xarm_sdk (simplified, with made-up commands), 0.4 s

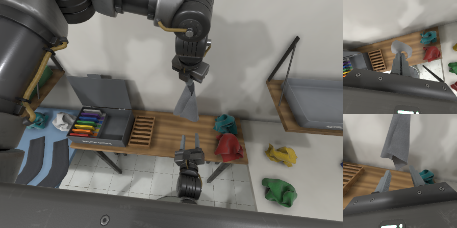R 426 -45 185, 99 -2 -13, 4 -91 42, 50. L 558 -17 388, 34 -5 -94, -44 -89 -11, 2. Base. Head 6 54. Camera 123 7 779, 58 6 -81, 10 -99 0
right.set_servo_cartesian([426.5, -45.5, 184.7, 107.4, -63.7, 73.3])
right.set_gripper_position(385)
left.set_servo_cartesian([558.0, -17.3, 388.5, -173.3, -19.2, -28.5])
left.set_gripper_position(13)
base.move(0.0, 0.0, 0.0)
head.move(5.8, 54.5)

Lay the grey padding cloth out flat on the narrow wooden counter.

right.set_servo_cartesian([435.5, -41.2, 189.5, 90.1, -50.6, 85.9])
left.set_servo_cartesian([558.0, -17.1, 396.3, -173.3, -19.2, -28.4])
left.set_gripper_position(1)
